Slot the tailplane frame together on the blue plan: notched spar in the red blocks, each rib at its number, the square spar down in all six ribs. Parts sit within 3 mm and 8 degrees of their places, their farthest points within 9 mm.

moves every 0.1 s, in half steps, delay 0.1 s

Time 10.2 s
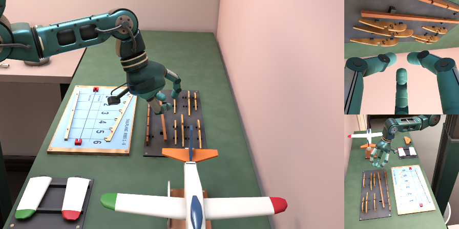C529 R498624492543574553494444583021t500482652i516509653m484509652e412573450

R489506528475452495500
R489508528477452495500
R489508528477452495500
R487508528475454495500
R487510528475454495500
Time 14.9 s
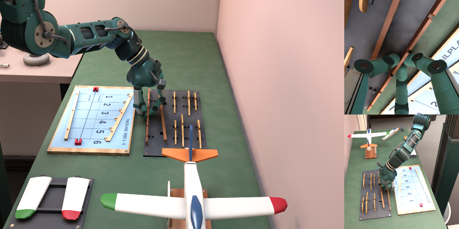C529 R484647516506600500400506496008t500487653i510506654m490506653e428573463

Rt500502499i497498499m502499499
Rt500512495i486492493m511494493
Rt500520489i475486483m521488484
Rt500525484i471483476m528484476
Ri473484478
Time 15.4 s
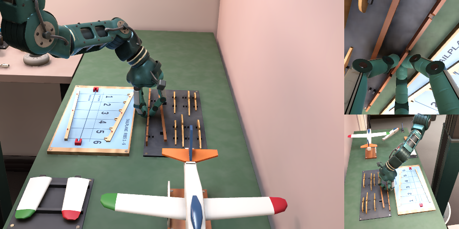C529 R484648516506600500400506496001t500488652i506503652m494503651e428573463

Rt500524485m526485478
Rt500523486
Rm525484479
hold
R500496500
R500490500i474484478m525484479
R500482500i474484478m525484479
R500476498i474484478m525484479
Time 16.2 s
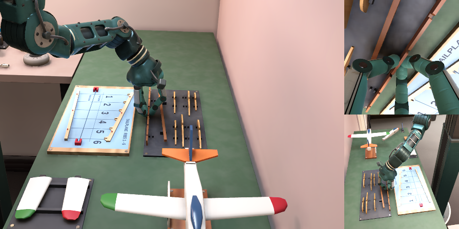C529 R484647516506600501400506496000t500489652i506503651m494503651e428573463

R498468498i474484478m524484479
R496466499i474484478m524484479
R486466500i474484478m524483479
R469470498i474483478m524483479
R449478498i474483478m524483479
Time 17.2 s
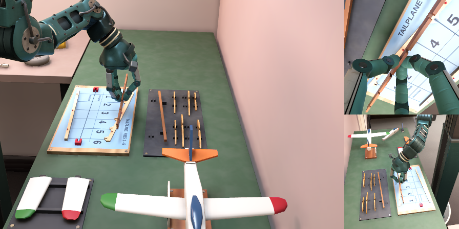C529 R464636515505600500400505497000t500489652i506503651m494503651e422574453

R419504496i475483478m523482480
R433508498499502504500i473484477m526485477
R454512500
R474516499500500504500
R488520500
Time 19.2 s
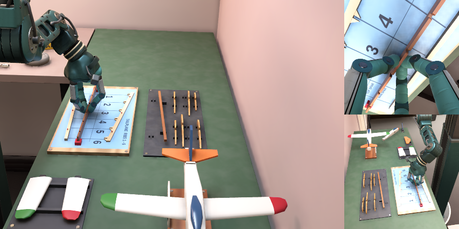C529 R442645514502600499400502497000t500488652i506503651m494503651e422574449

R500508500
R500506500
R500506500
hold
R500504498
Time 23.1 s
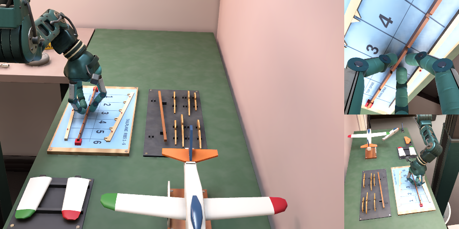C529 R442644514502600499400502497016t500484652i514508652m486508652e422573449

R517472506
R535480510
R553486518502500498500
R572494525504500498500
R588498529504500498500
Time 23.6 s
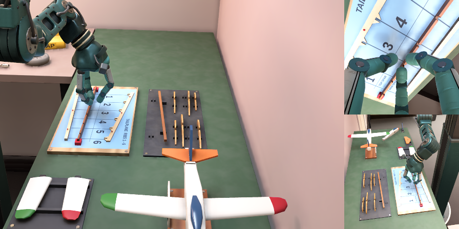C529 R449638516502600500400502497016t500484653i514508652m486508653e422574451

R597498532504502498500
R599498534506502497500
R599500534
R599500532504500498500
R601498534504500498500
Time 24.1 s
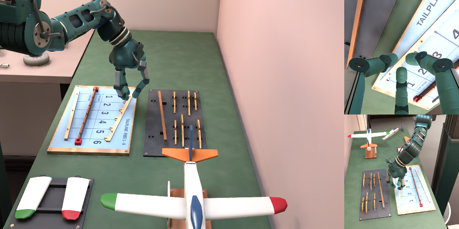C529 R474637524503600503400503499016t500484653i514508652m486508653e426573463

R601498534506502497500
R599500534
R595500530504502498500
R586498529503500496500
R576498525504500498500
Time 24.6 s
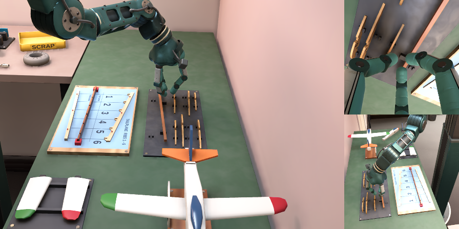C529 R500637533504600507400504500016t500484653i514508652m486508653e441568478

R555500517504500498500
R536504512
R517506506
R506506501
R500506500
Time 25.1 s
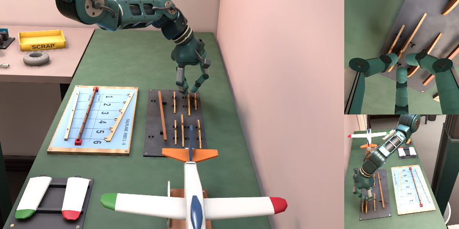C529 R514638538506599509400506500016t500484653i514508652m486508653e451563486

R500506500
hold
hold
hold
R496504499
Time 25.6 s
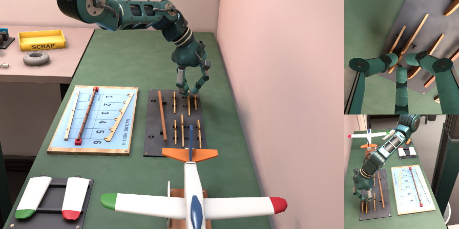C529 R514639538506599509400506500016t500484653i514508652m486508653e451562486

R492508497
R492510499
R496510499
R498512500
R500514500
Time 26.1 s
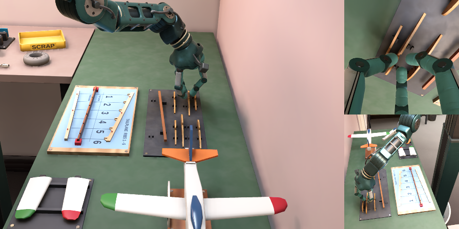C529 R513641538506599509400506500016t500484653i514508652m486508653e450563486

R500514500
R500512500
R500510500
R500510500
R500508500
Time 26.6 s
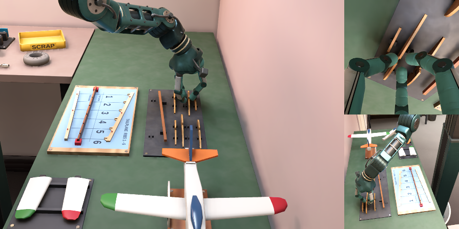C529 R512645538506599509400506500016t500484653i514508652m486508653e451562487

R500504500
hold
R500502498
Rt500503500i498499500m503498500
Rt500505500i496498500m505497500
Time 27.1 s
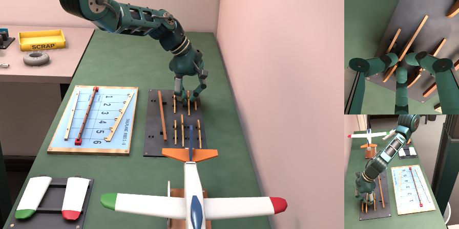C529 R513646538506599509400506500016t500484653i514508652m486508653e452561488

Rt500505500
Rt500505500i496497500m505497500
R502500502t500501500i495497500m505497500
Ri494497499m501500499
Rt500506497i492495496m507496496
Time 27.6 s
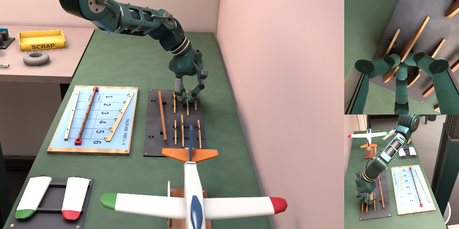C529 R512646538506599509400506500007t500488653i512507654m491505654e452561488

Rt500516491i481489487m518490487
Rt500524485i475485478m527484478
Rt500525484i475485478m527484477
Ri476486480
Rm526485479
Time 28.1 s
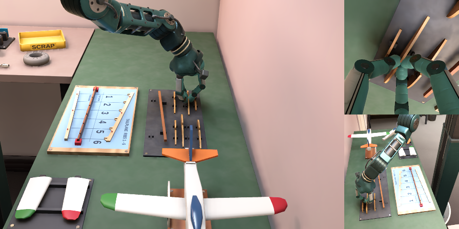C529 R513646538506599509400506500000t500490652i506503650m494503651e452561488

R502500500i476486479
R504500500
hold
hold
hold
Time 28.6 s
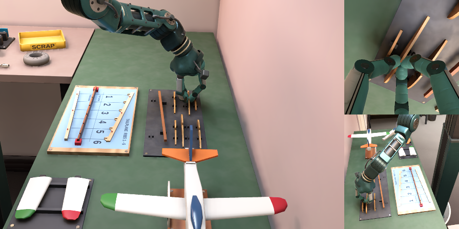C529 R513646538506599509400506500000t500490652i506503650m494503651e452561488

R500488500
R500476500500502500500
R500464498
R498458498500504502500
R496456497502510504500
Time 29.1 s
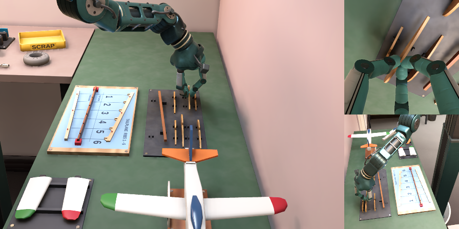C529 R513640538506599509400506501000t500490652i506503650m494503651e451562486

R491462493505520505500
R487470492509532507500
R483478490511540509500
R478484489513546510500m525484479
R476484489514548512500m525484479
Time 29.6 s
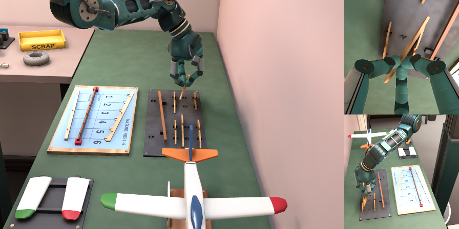C529 R510632536503599515404499527000t500490652i506503650m494503651e448565483

R474486489514548512500m525484479
R476488489513548510500m524484479
R474492489513548508500m524484479
R473494491513548510500m524484479
R471496492513548510500m524484480
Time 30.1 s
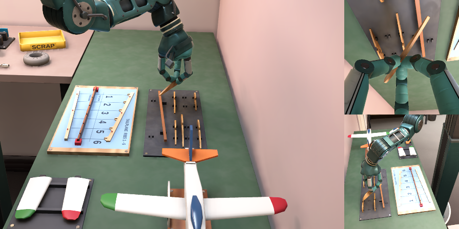C529 R503629533504596527425485565000t500490652i506503650m494503651e445567480

R469498492513548508500m524484480
R469502492513548508500m524484480
R469502494513548510500m524484480
R469504494513548510500m524484480
R469506494513548508500m524484480
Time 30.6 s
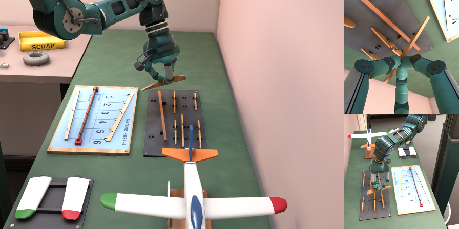C529 R495628531510593536462470588000t500490652i506503650m494503651e441569476

R467508494513550508500m524484480
R467508494511550509500m524484480
R469508494511548509500m524484480
R469508494511548509500m524484480
R469506494511550509500t501525484m524484480
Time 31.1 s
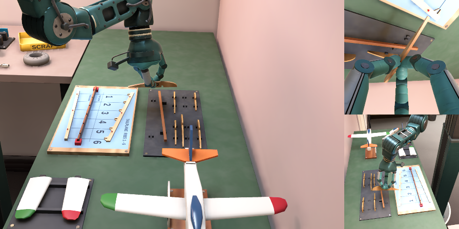C529 R487630530521590539506459591000t500490652i506503650m494503651e436571472

R471506496511550509500m524484480
R473506495509550509500m524484480
R473504497509550509500m524484480
R473502497509550509500m523484480
R473500497509550509500m523484480
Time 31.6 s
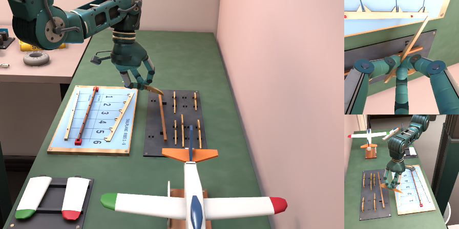C529 R479631529532588535548453574000t500490652i506503650m494503651e432572468

R476498499507550509500t501525484m523484481
R476498499507550509500t501525484m523484481
R476496501507550511500t501525484m523484481
R476494501507550511500t501525484m523484481
R478492503505550511500t501525484m523484481
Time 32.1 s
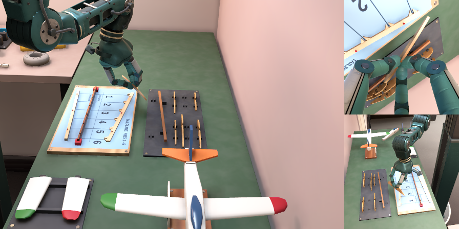C529 R473631528538589525580455540000t500490652i506503650m494503651e430573466

R478492503505550511500t501525484m523484481
R477492507505548511500t501525484m523483481
R476492505506548513500t501525484m523483481
R477492507506550513500t501525484m523483481
R477492507506550513500t501525484m523483481
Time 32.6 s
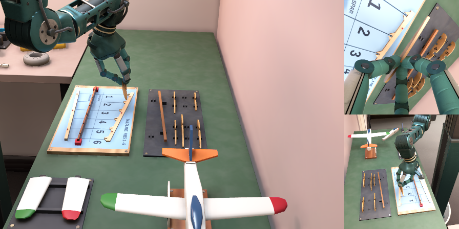C529 R467629529536592512593464498000t500490652i506503650m494503651e429573465

R477492507506550515500t501525484m523483481
R478494505506548515500t501525484m523483481
R478496505506548515500t501525484m523483481
R478498505504548516500t501525484m523483481
R478500505504550516500t501525483m523483480
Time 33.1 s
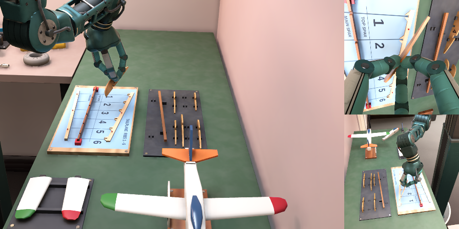C529 R460627531527596502586477455000t500490652i506503650m494503651e428573465

R480502504504550516500t501525483m523483480
R482504504506548515500t501525484m522483481
R482506504506548515500t501525484m522483481
R484510502504548516500t501525484m522483481
R484512502504548516500t501525484m522483481
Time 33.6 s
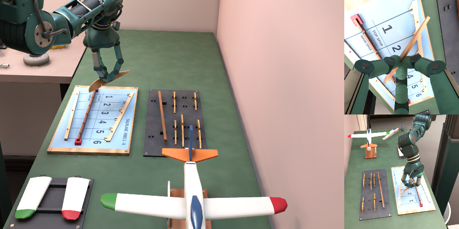C529 R455628532512599497560490421000t500490652i506503650m494503651e427573462

R486514500506548515500t501525484m522483481
R488514500508548517500t501525484m522483481
R490516499508548517500t501525484m522483481
R490516501506546515500t501525484m522483481
R492518501505538511500t501525484m522483481
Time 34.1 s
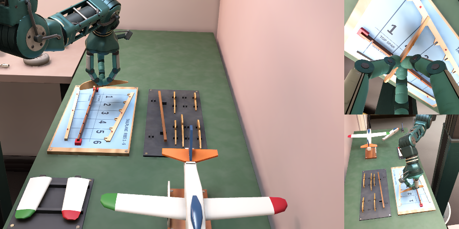C529 R451632532495600501521502402000t500490652i506503650m494503651e425574458

R494518501505528509500t501525484m522483481
R498520500503518506500t501525484m522483481
R498522500t501525483m522483481
R498522500500502500500t501525483m522483481
R500516500t501525483m522483481
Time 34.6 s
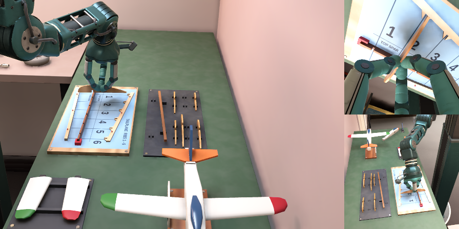C529 R450638533490599505502505400000t500490652i506503650m494503651e423574456

Rt501525483m522483481
R500502500t501525483m522483481
Rt501525483m522483481
Rt501525483m522483481
Rt501525483m521483481
R500502498498500502500t501525484m521483482
R500504498499500504500t501525484i476485479m521483482
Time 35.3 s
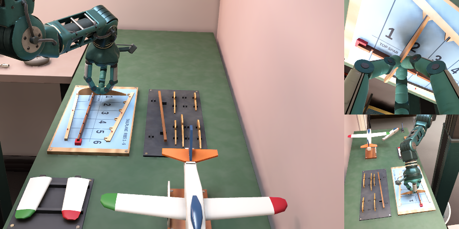C529 R450639533490599505502505400000t500491652i506503650m494503651e423574456

R500506498497500506500t501525484m521483482
R500506498t501525484m521483482
R500504498498500502500t501525484m521483482
R500502498t501525484m521483482
Rt501525484i475485478m521483482
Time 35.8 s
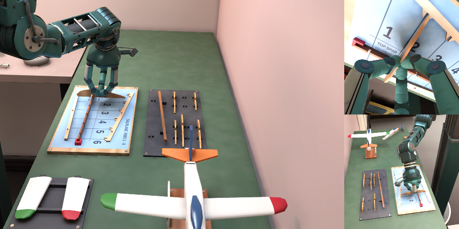C529 R449641532486599502502503400000t500491652i506503650m494503651e424574457

Rt501525484i475485478m521483482
Rt501525484i475485478m521483482
R500500500500502500500t501525484i475485478m521483482
Rt501525484i475485478m521483483
R500504500t501525484i475484478m521483483
R500506500t501525484i475484478m520483483
R500508500t501525484i475484477m520483482
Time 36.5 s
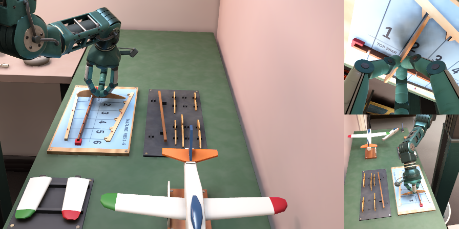C529 R449641532486599502501503400000t500491652i506503650m494503651e424574457

R500510500t501525484i475484477m520482482
R500510500t501525484i475484477m520482482
R500510500t501525484i476486480m520482483
R500510500t501525484m520482483
R500510500t501525484m520482483
